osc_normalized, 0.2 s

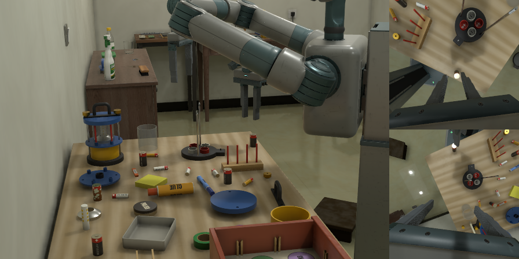R 619 -63 267, 0 0 -100, 0 100 0, 128. L 354 -77 130, 0 1 -100, 91 -41 -1, 43. Base. Camera -217 1816 688, 37 -88 -30, -92 -38 -3

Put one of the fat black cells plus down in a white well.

[0.000, 0.000, 0.000, 0.000, 0.000, 0.000, -1.00, -0.016, -0.057, -0.151, 0.000, 0.005, -0.047, 0.33, 0.000, 0.000, 0.000]
